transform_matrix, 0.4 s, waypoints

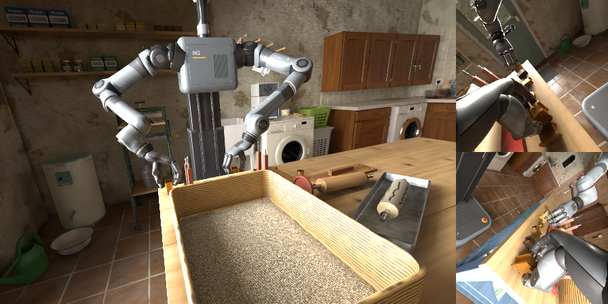R 370 -280 840, 32 2 -95, -4 100 1, 33, tips 16 22 123, 26 72 125, 6 71 125, -15 72 121. L 369 0 841, -1 -1 -100, 2 100 -1, 33, tips 17 -22 124, 26 -71 124, 6 -72 124, -15 -72 121. Base. Camera 1149 -296 1163, -91 31 -28, 34 94 -6
right matrix: -0.947 -0.039 0.318 0.370 -0.035 0.999 0.018 -0.280 -0.318 0.006 -0.948 0.840; gripper: 0.033; thumb: 0.016 0.022 0.123; index: 0.026 0.072 0.125; middle: 0.006 0.071 0.125; ring: -0.015 0.072 0.121
left matrix: -1.000 0.023 -0.007 0.369 0.023 1.000 -0.014 0.000 0.007 -0.014 -1.000 0.841; gripper: 0.033; thumb: 0.017 -0.022 0.124; index: 0.026 -0.071 0.124; middle: 0.006 -0.072 0.124; ring: -0.015 -0.072 0.121
base: 0.000 0.000 0.000

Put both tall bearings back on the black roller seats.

right matrix: -0.947 -0.039 0.318 0.370 -0.035 0.999 0.018 -0.280 -0.318 0.006 -0.948 0.841; gripper: 0.023; thumb: 0.017 0.028 0.123; index: 0.025 0.065 0.125; middle: 0.006 0.066 0.125; ring: -0.015 0.066 0.121
left matrix: -1.000 0.023 -0.006 0.368 0.023 1.000 -0.014 0.000 0.006 -0.014 -1.000 0.841; gripper: 0.023; thumb: 0.017 -0.028 0.124; index: 0.025 -0.064 0.124; middle: 0.006 -0.067 0.124; ring: -0.015 -0.067 0.121
